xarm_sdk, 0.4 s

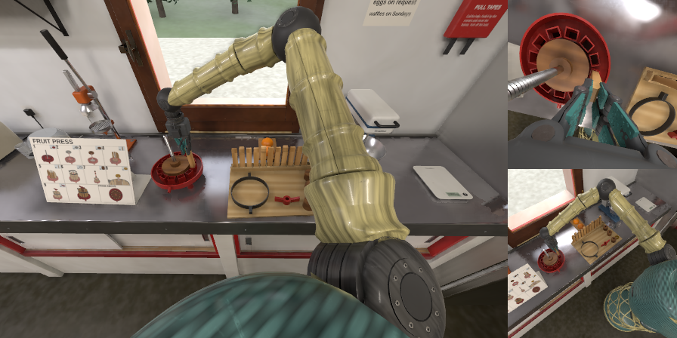R 834 -258 197, 0 -1 -100, -65 -76 1, 11. Base. Head -40 45. Camera 112 -53 752, 54 -45 -71, -64 -77 0
arm.set_servo_cartesian([834.1, -258.0, 197.3, 179.6, -0.7, -40.3])
arm.set_gripper_position(84)
base.move(0.0, 0.0, 0.0)
head.move(-40.0, 45.0)

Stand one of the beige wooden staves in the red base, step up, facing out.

arm.set_servo_cartesian([833.6, -257.8, 194.9, 179.6, -0.2, -40.3])
arm.set_gripper_position(184)
base.move(-0.1, 0.0, 0.0)
head.move(-39.9, 45.0)
